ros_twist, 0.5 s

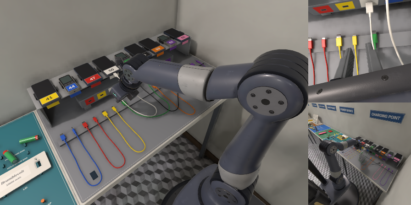R 531 85 95, 52 8 -85, 15 -99 -1, 24. Base. Camera 59 309 597, 52 -44 -73, -66 -75 -2

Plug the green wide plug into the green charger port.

twist: {linear: {x: 0.042, y: 0.002, z: -0.104}, angular: {x: 0.00, y: 0.02, z: -0.25}}
gripper: {position: 0.024}
cmd_vel: {linear: {x: 0.000, y: 0.000}, angular: {z: 0.000}}
